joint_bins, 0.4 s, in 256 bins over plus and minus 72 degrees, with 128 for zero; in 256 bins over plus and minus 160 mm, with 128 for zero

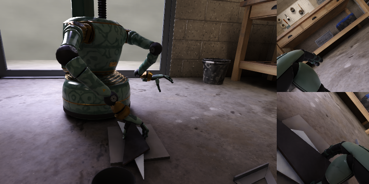R joints 64 48 65 84 -132 -9 28, 394 -178 32, 0 0 -100, 75 66 0, 69, tips 12 -1 105, 18 79 105, 4 82 105. L joints 80 -5 -9 126 38 105 46, 318 300 142, 56 26 -79, -56 -58 -59, 81, tips 13 10 103, 18 -89 104, 4 -90 105. Torso joints 10. Camera 739 -711 419, -51 81 -29, 84 54 4

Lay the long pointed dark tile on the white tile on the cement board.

128 128 128 128 128 128 128 248 128 114 127 128 139 127 128 135 128 128 128 128 128 128 128 128 255 128 128 128 128 128 128 128 128 128 128
